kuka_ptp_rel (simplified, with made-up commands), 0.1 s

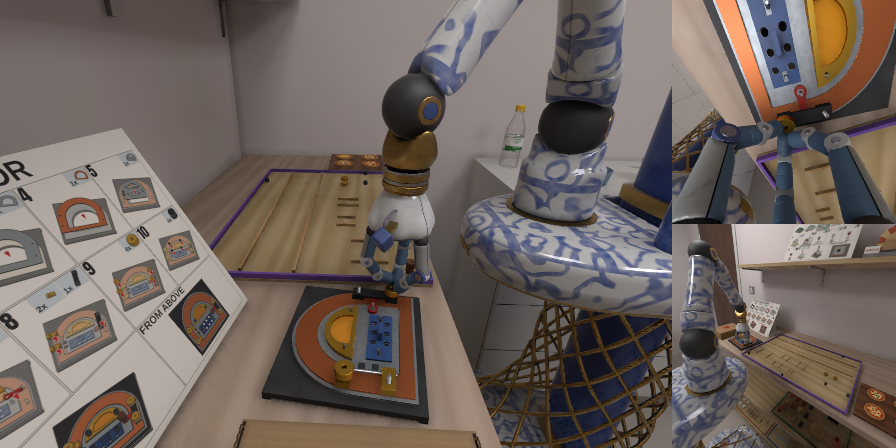R joints -50 27 -17 118 13 36 75, 387 230 48, 1 0 -100, 64 -77 1, 8, tips 0 -10 142, -1 14 139, -9 6 143. Torso joints 551. Base. Camera 451 669 348, 5 -90 -42, -100 -6 1

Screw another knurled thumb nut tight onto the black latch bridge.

PTP_REL {A1 -0.01, A2 0.04, A3 -0.20, A4 -0.04, A5 0.34, A6 0.26, A7 0.79}
GRIP(0.2)
SET_index({index_x 3.6, index_y -3.0, index_z 1.4})
SET_middle({middle_x -0.5, middle_y 5.1, middle_z 2.9})
